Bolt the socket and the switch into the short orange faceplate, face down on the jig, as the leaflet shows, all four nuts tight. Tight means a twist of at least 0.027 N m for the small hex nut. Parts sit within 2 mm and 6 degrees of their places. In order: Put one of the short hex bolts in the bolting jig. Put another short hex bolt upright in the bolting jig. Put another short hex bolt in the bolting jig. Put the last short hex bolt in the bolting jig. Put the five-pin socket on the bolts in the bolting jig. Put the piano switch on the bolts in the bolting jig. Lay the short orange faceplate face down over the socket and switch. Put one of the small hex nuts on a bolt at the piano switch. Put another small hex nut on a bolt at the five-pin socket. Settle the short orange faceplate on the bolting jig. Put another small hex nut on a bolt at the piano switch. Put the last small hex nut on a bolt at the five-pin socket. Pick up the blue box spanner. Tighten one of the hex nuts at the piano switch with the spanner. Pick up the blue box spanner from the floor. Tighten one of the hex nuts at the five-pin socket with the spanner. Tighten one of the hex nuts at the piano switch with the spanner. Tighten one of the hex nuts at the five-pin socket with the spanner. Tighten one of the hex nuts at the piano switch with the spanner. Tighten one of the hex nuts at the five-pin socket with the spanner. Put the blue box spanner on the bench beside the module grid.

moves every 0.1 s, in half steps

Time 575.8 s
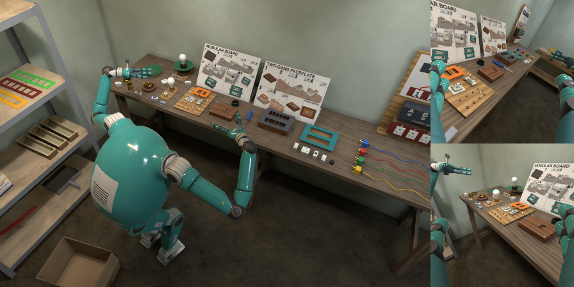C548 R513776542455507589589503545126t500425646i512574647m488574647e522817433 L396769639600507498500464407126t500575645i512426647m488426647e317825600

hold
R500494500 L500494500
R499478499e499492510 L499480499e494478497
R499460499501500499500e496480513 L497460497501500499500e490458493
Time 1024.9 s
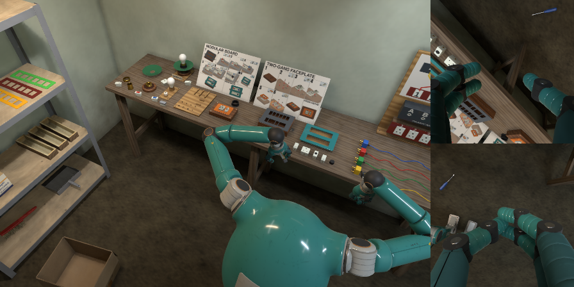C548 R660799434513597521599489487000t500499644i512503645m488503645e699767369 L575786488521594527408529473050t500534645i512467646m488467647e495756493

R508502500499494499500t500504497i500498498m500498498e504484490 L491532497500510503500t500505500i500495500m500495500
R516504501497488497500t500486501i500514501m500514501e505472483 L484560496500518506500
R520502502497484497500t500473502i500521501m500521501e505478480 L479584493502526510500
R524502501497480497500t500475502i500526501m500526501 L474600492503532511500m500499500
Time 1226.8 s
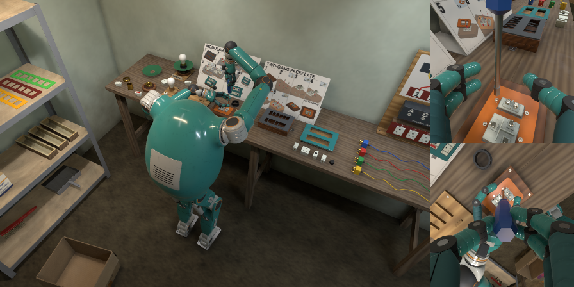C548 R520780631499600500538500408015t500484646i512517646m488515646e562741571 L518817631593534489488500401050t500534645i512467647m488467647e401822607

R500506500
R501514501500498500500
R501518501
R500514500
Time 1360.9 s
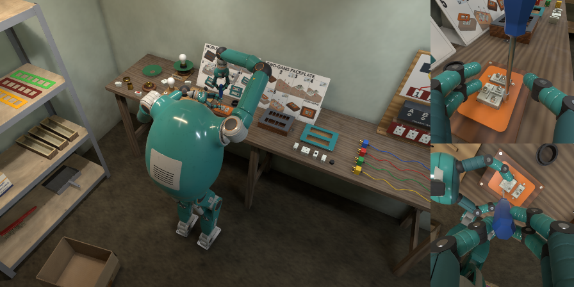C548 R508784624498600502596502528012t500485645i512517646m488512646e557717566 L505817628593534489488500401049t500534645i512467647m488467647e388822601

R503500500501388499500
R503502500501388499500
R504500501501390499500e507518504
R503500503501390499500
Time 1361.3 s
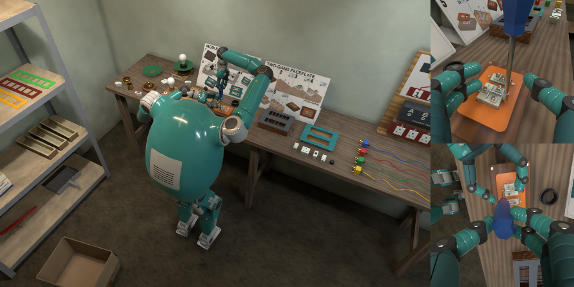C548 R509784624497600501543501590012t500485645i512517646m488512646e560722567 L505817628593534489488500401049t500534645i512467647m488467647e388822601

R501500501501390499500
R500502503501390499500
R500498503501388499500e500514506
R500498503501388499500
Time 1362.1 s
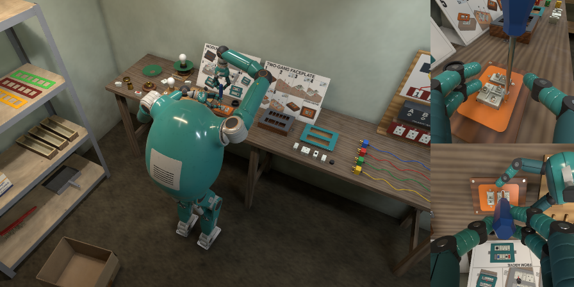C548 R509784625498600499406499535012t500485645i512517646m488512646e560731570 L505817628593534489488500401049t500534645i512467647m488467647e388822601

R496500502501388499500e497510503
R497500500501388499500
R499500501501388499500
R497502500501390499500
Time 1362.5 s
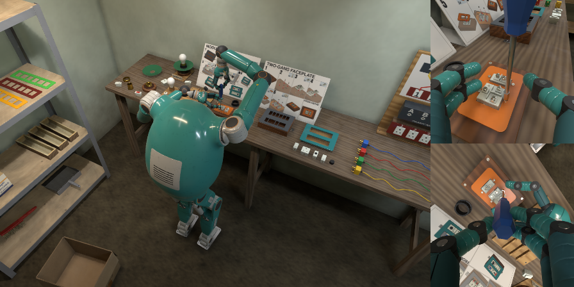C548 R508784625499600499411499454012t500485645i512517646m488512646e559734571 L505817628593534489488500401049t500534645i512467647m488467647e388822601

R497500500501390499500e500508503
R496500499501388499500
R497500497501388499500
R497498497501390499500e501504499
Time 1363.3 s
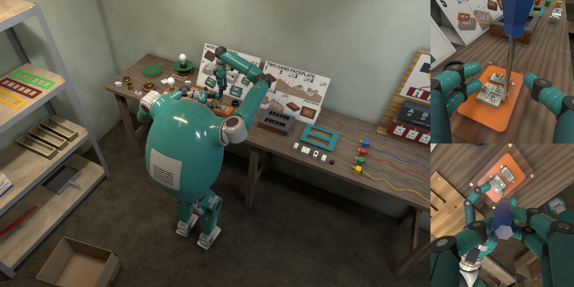C548 R507784625499600501542501409012t500485645i512517646m488512646e560738572 L505817628593534489488500401049t500534645i512467647m488467647e388822601

hold
R500500500500500500500
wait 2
R500502500
R499504499500498500500
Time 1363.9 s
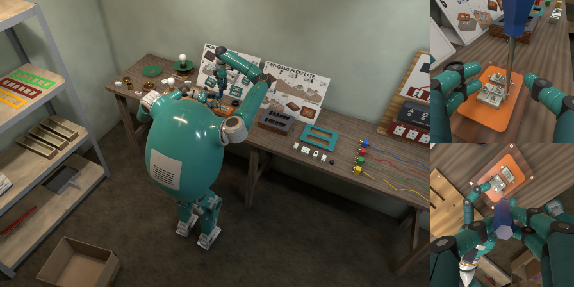C548 R508784625499600501543501410012t500485645i512517646m488512646e560738572 L505817628593534489488500401049t500534645i512467647m488467647e388822601

R499506499
R500504500500506500500
R500504503500544500500
R500504503499586501500e497490500
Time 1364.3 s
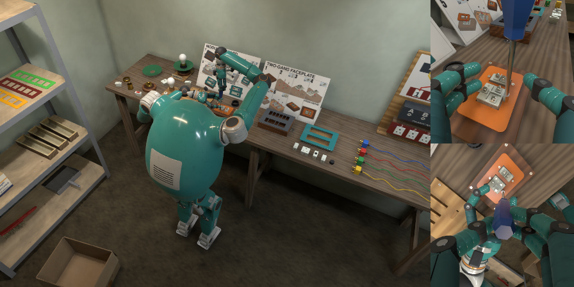C548 R507785625500600501523501403012t500485645i512517646m488512646e560738572 L505817628593534489488500401049t500534645i512467647m488467647e388822601

R500502503499606501500
R503502503499612501500
R503502503499612501500e499490499
R503502503499612501500
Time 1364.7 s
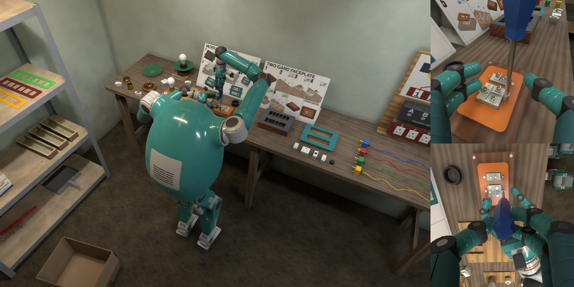C548 R508785625500600500444500417012t500485645i512517646m488512646e559736572 L505817628593534489488500401049t500534645i512467647m488467647e388822601

R503502503499612501500i500483493m500489495
R504502501499612501500e500488497
R504502501499612501500
R503502500499610501500
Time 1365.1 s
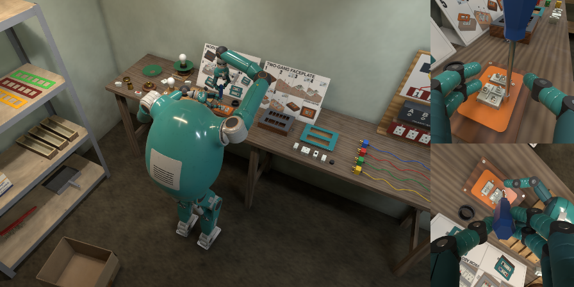C548 R508785626499600499401499486012t500485645i512517646m488512646e559733571 L505817628593534489488500401049t500534645i512467647m488467647e388822601

R503502500499610501500e503486494
R504502498499610501500
R503502497499612501500
R501502496499612501500e504484493
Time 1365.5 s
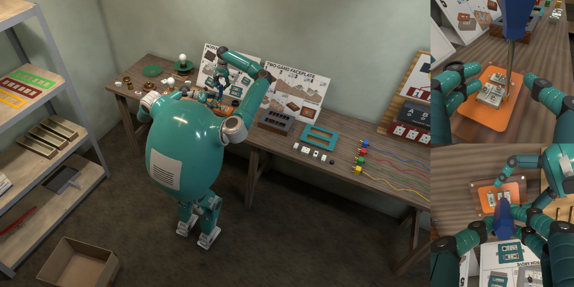C548 R509785625498600499417499556012t500485645i512517646m488512646e560731570 L505817628593534489488500401049t500534645i512467647m488467647e388822601

R501502496499610501500
R500502497499610501500e503482491
R500502497499610501500
R500502497499612501500e500480492
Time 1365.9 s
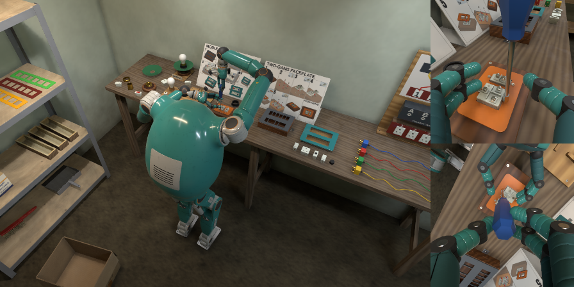C548 R509785624497600500495500600012t500485645i512517646m488512646e560727569 L505817628593534489488500401049t500534645i512467647m488467647e388822601

R500502497499612501500
R499502499499610501500e496480493
R497502497499610501500
R496502499499610501500e490474493
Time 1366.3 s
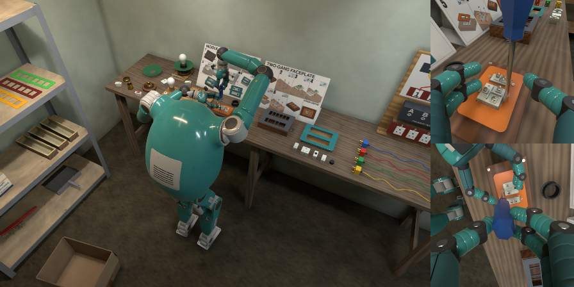C548 R509785624497600501563501578012t500485645i512517646m488512646e559722567 L505817628593534489488500401049t500534645i512467647m488467647e388822601

R497502500499612501500
R497502500499612501500
R497502500499610501500e486474495
R497502500499602501500
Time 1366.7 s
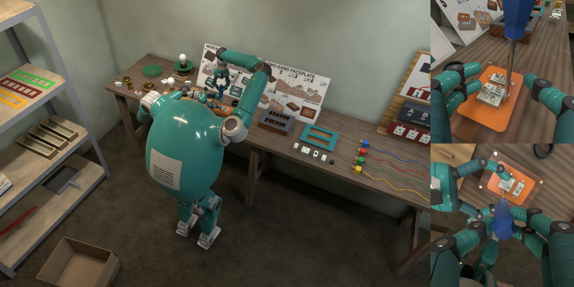C548 R508785624498600502600502496012t500485645i512517646m488512646e557717566 L505817628593534489488500401049t500534645i512467647m488467647e388822601

R499502501500564500500
R499502501
hold
hold
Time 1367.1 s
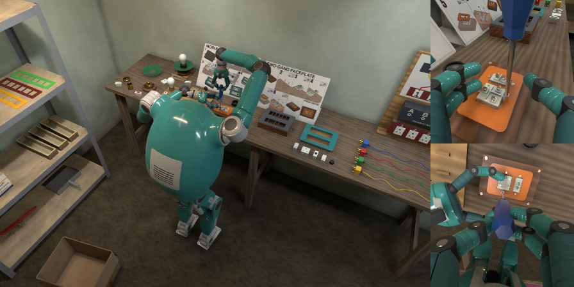C548 R508785624498600502597502477012t500485645i512517646m488512646e556715565 L505817628593534489488500401049t500534645i512467647m488467647e388822601

R500498500500500500500
R500494500499494499500
R500494500499456499500
R501496499500414500500
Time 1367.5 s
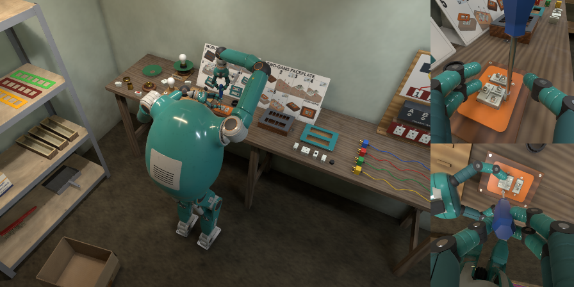C548 R508784624499600501600501499012t500485645i512517646m488512646e556716566 L505817628593534489488500401049t500534645i512467647m488467647e388822601

R506500500501394499500e514520502
R504500501503390500500
R501498501503390500500
R504502501501390499500e510524507
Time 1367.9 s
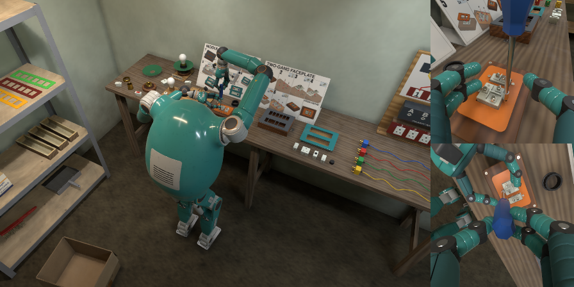C548 R508784624497600501576501565012t500485645i512517646m488512646e559721567 L505817628593534489488500401049t500534645i512467647m488467647e388821601

R504500501501388499500
R501500501501388499500
R500498503501390499500e502514504
R500500503501390499500
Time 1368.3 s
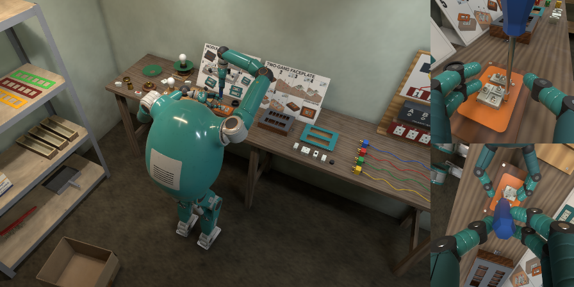C548 R509784624497600500493500600012t500485645i512517646m488512646e560726568 L505817628593534489488500401049t500534645i512467647m488467647e388822601

R502500504501390499500
R502502504501388499500
R499500504501390499500e497514506
R497500503501390499500
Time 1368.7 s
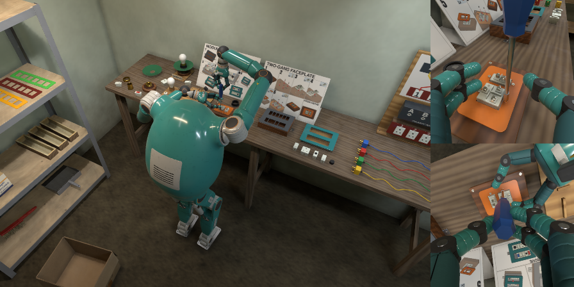C548 R509784625498600499421499562012t500485645i512517646m488512646e560730570 L505817628593534489488500401049t500534645i512467647m488467647e388822601

R497498503501388499500
R497500503503388500500e499512504
R497500500503390500500
R497500500503390497500
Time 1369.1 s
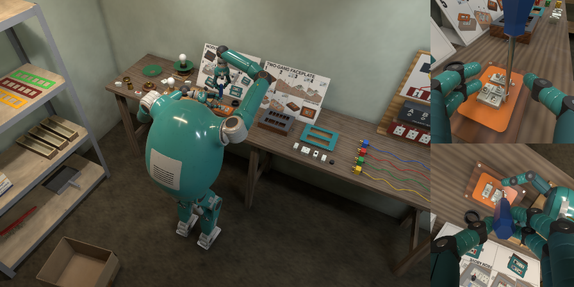C548 R509784625498600499401498483012t500485645i512517646m488512646e560733571 L505817628593534489488500401049t500534645i512467647m488467647e388822601

R497502500501390499500
R497500500501390499500e497504503
R496500499501388499500
R496498499501388499500
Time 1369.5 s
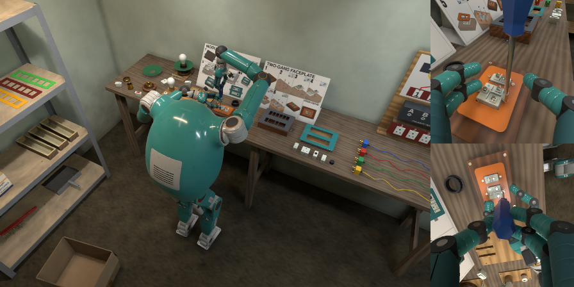C548 R508784625499600499446499416012t500485645i512517646m488512646e559735572 L505817628593534489488500401049t500534645i512467647m488467647e388822601

R497500497501390499500
R497500497501390499500e503506500
R498500496501390499500
R500500497503398500500
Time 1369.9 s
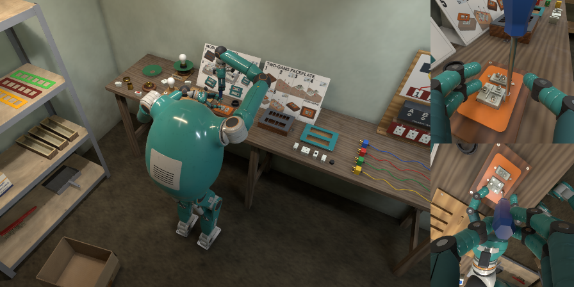C548 R507784625500600500516500401012t500485645i512517646m488512646e559737572 L505817628593534489488500401049t500534645i512467647m488467647e388822601

R501498499503436500500
hold
hold
R499500501500500500500
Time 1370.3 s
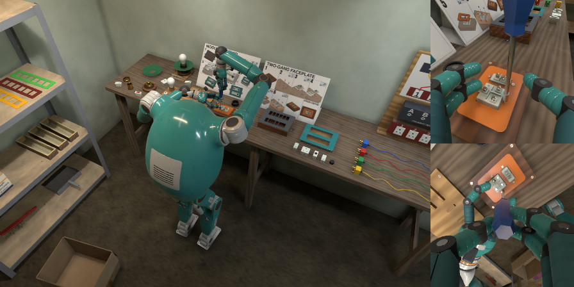C548 R507784625499600501543501410012t500485645i512517646m488512646e560738572 L505817628593534489488500401049t500534645i512467647m488467647e388822601

hold
R500500500m500490497
R501504499499498499500
R501506499
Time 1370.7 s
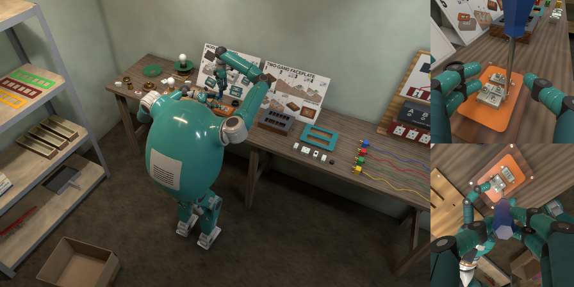C548 R507784625500600501544501410012t500485645i512517646m488512646e560738572 L505817628593534489488500401049t500534645i512467647m488467647e388822601

R500506500500498500500
R500504500500506500500
R500504500500544500500
R501504501499586501500e499490499
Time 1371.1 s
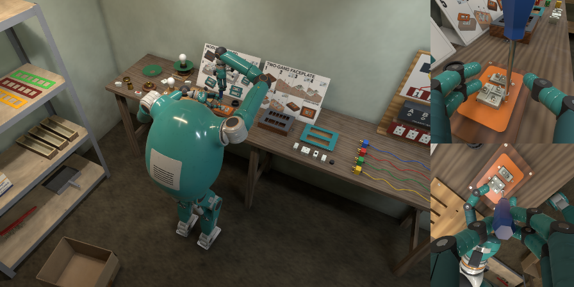C548 R507785625500600501523501403012t500485645i512517646m488512646e560739572 L505817628593534489488500401049t500534645i512467647m488467647e388822601

R503504503499608501500
R503504503499612501500
R501504501499612501500e499490499
R504504501499612501500
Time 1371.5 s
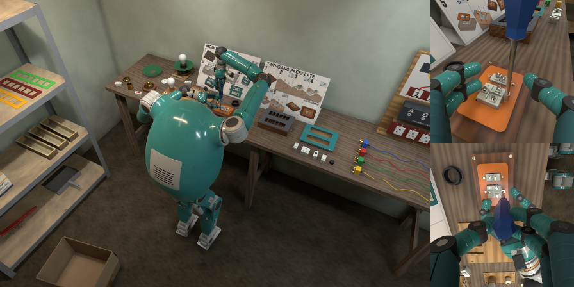C548 R508785625499600500444499417012t500485645i512517646m488512646e560736572 L505817628593534489488500401049t500534645i512467647m488467647e388822601

R504504501499612501500
R503504500497612503500e503490497
R503502500497612503500
R504502498497612500500
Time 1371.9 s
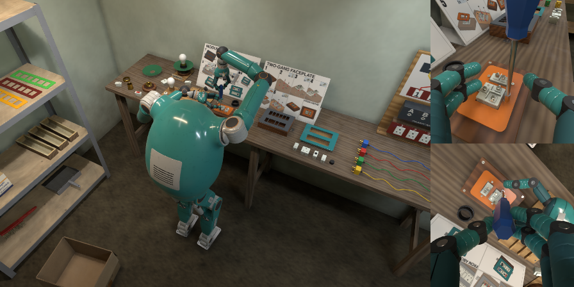C548 R508785625498600499403498476012t500485645i512517646m488512646e560734571 L505817628593534489488500401049t500534645i512467647m488467647e388822601

R503504497497612500500e503486494
R501504496499612501500
R501502496499612501500
R500502497499612501500e501484493
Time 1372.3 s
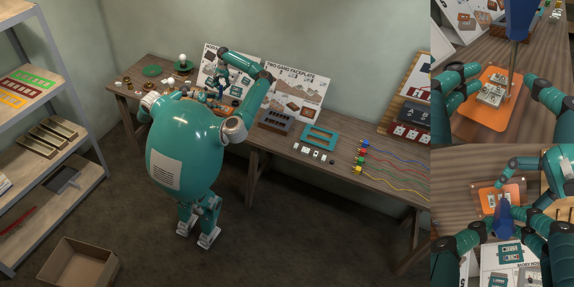C548 R509785624497600500423498564012t500485645i512517646m488512646e561731570 L505817628593534489488500401049t500534645i512467647m488467647e388822601

R500504497499612501500
R500504497499612501500
R500504497497610503500e500482494
R497502497497610503500
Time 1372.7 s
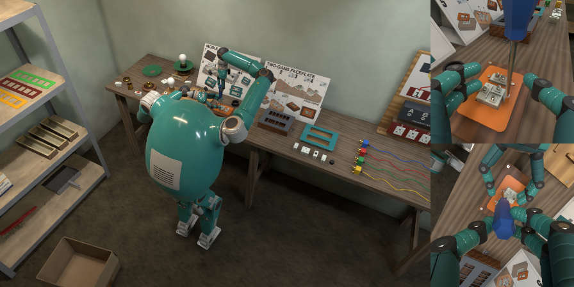C548 R509785624497600501485499599012t500485645i512517646m488512646e561727568 L505817628593534489488500401049t500534645i512467647m488467647e388822601

R497502497497610500500
R497502497497610500500m500489495e493480496
R497502500499612501500
R497502500499612501500e490478496
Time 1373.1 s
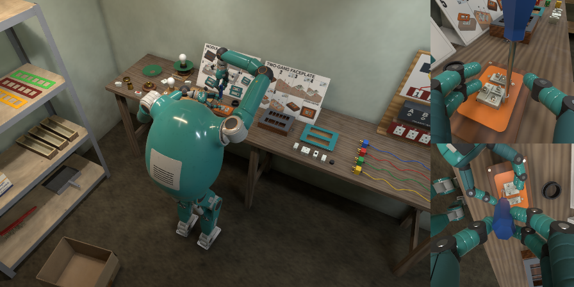C548 R508785624498600502571501570012t500485645i512517646m488512646e560723567 L505817628593534489488500401049t500534645i512467647m488467647e388822601

R497502500499610501500
R496502502499610501500e486474495
R499502501499610501500
R499502501499602501500
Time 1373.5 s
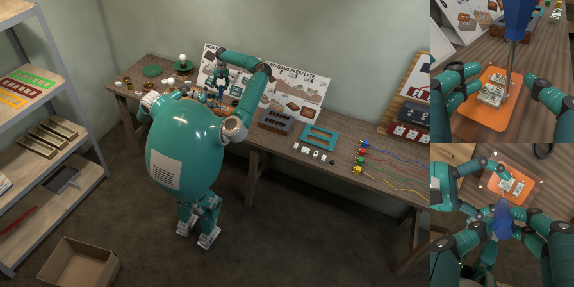C548 R508785624499600502600501505012t500485645i512517646m488512646e557718566 L505817628593534489488500401049t500534645i512467647m488467647e388822601

R499502501499564501500
R499502501
R500502500500504500500
R500502500
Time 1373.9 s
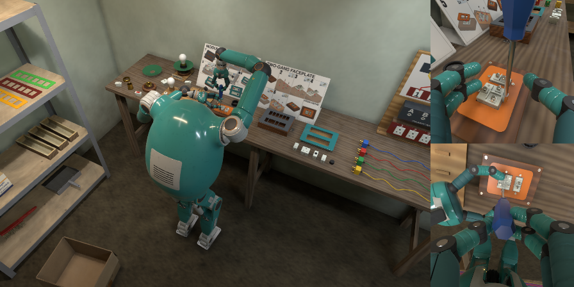C548 R507785624499600502597502476012t500485645i512517646m488512646e556717566 L505817628593534489488500401049t500534645i512467647m488467647e388822601

hold
hold
R500498500
R500494500500494500500
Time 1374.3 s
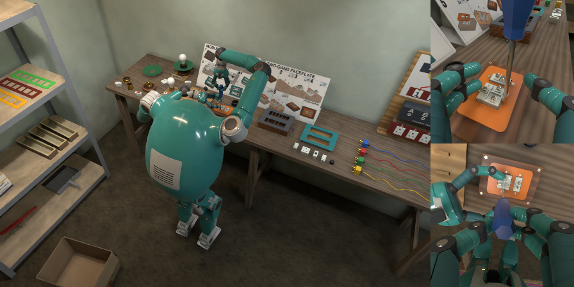C548 R507785624499600502597502477012t500485645i512517646m488512646e556717566 L505817628593534489488500401049t500534645i512467647m488467647e388822601

R500494500500456500500e504502498
R501498499501414499500
R501500499501394499500
R503498500501390499500e513518501
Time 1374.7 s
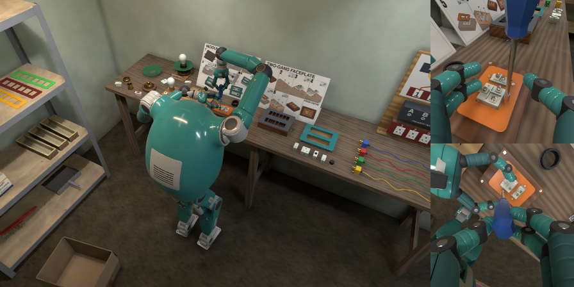C548 R508784624498600502592501539012t500485645i512517646m488512646e558720567 L505817628593534489488500401049t500534645i512467647m488467647e388822601

R504500501501388499500
R503498500501388499500
R503500500501390499500
R503500500501390499500e507520504
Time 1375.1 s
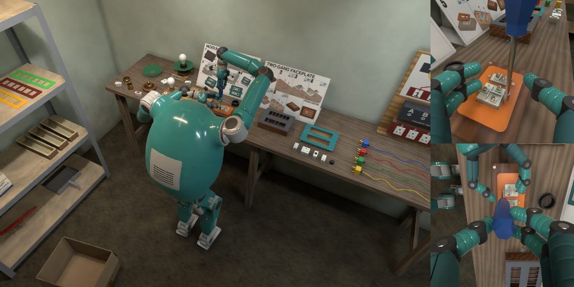C548 R508784624497600501534500594012t500485645i512517646m488512646e560724568 L505817628593534489488500401049t500534645i512467647m488467647e388822601

R501502501501388499500
R503500503501388499500e502514504
R501500501501390499500
R500500503501390499500
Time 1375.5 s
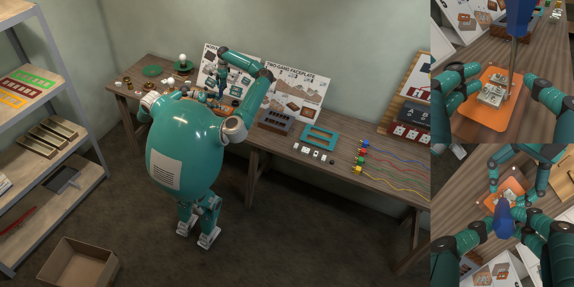C548 R509784624497600500453499588012t500485645i512517646m488512646e561728569 L505817628593534489488500401049t500534645i512467647m488467647e388822601

R500502503501390499500
R499500504501388499500e497512506
R500500503501388499500
R497498503501390499500
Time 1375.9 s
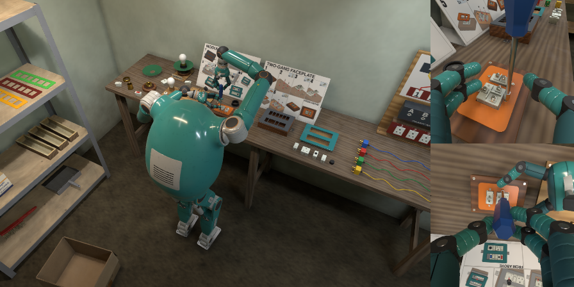C548 R509784625498600499403498524012t500485645i512517646m488512646e561732570 L505817628593534489488500401049t500534645i512467647m488467647e388822601

R497500503501390499500e496512504
R497500503501388499500
R499500501501388499500
R497502500501390499500e499510504
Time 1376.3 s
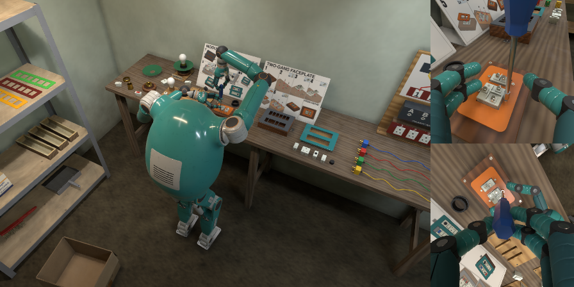C548 R508784625499600499417498444012t500485645i512517646m488512646e560735571 L505817628593534489488500401049t500534645i512467647m488467647e388822601

R496500499501390499500
R496498499501388499500
R497498500501388499500e500506500
R499500499503390500500
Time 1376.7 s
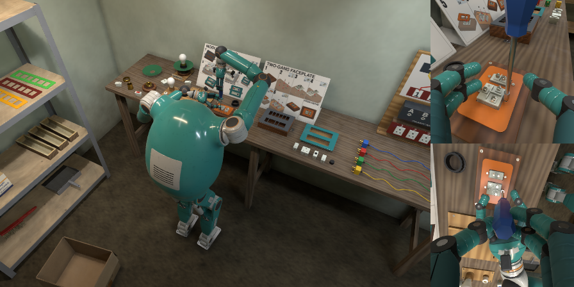C548 R508784625500600500486500401012t500485645i512517646m488512646e559737572 L505817628593534489488500401049t500534645i512467647m488467647e388822601

R500500497503390500500
R500502497501398499500
R499500499501436499500
hold
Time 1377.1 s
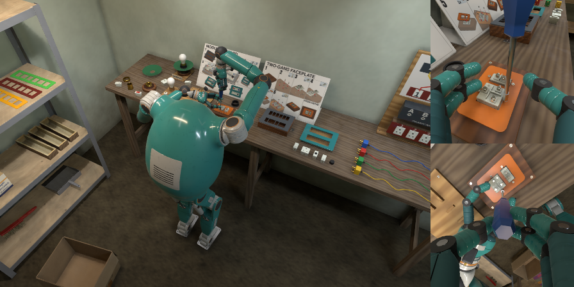C548 R507784625499600501543501410012t500485645i512517646m488512646e560739572 L505817628593534489488500401049t500534645i512467647m488467647e388822601

R500498500500496500500
hold
hold
hold
hold
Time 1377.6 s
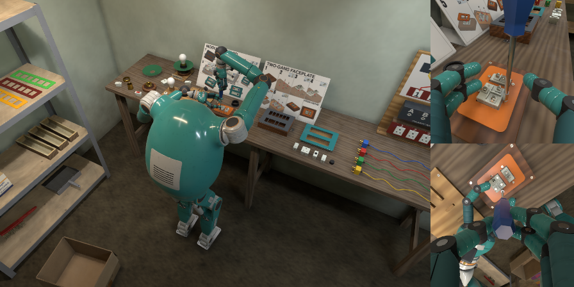C548 R508784625499600501544501410012t500485645i512517646m488512646e560739572 L505817628593534489488500401049t500534645i512467647m488467647e388822601

R499504499
R499506499500498500500
R500506500
R500504500500506500500
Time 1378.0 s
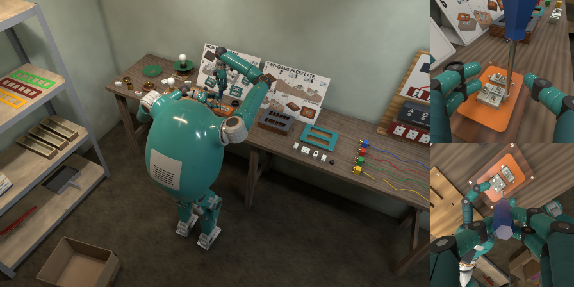C548 R507785624499600501544501410012t500485645i512517646m488512646e560740572 L505817628593534489488500401049t500534645i512467647m488467647e388822601

R499504501500544500500e499492499
R500504503499586501500
R503502503499608501500
R503502503499612501500e499490499
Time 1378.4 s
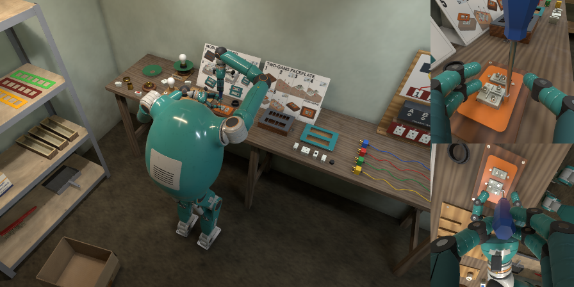C548 R507785625499600500483500401012t500485645i512517646m488512646e560738572 L505817628593534489488500401049t500534645i512467647m488467647e388822601

R503502503499612501500
R503502503497610503500
R504502501497610503500e503488497
R504502501499612501500
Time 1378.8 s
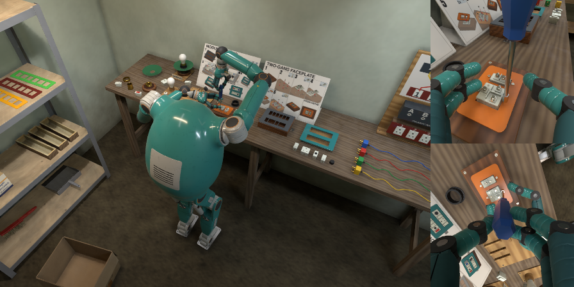C548 R508785625498600499422498438012t500485645i512517646m488512646e560736572 L505817628593534489488500401049t500534645i512467647m488467647e388822601

R504502498499612501500
R503502497499610501500e503488494
R504502498496610502500
R503502500497610503500
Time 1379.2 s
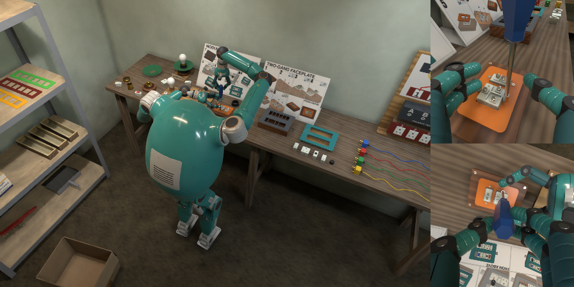C548 R509785625498600499404498527012t500485645i512517646m488512646e560733571 L505817628593534489488500401049t500534645i512467647m488467647e388821601

R501504499499612501500e506488494
R501502496499612501500
R501502496499610501500e503480491
R501502496499610501500
